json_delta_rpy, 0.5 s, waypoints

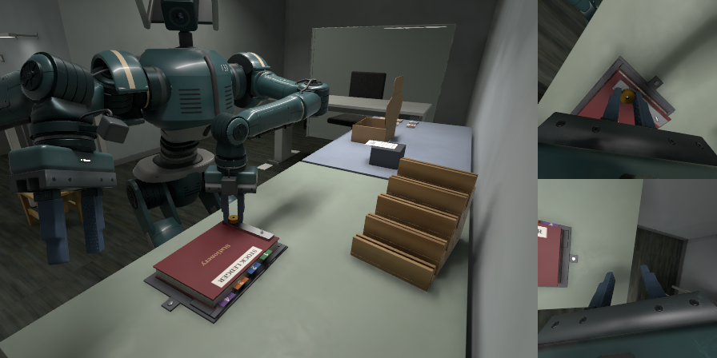R 467 -446 184, 40 -20 -90, 51 -77 39, 46. L 368 -122 56, 0 0 -100, 74 67 0, 22. Base. Camera 849 -502 410, -64 66 -39, 72 70 1

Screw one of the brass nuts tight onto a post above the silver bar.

{"left": {"position": {"x": 0.2, "y": -0.5, "z": 0.4}, "rotation": {"roll": 0.0, "pitch": 0.0, "yaw": 63.3}, "grip": 0.29}, "base": {"forward": 0.0, "left": -0.1, "turn_left": 0.0}}
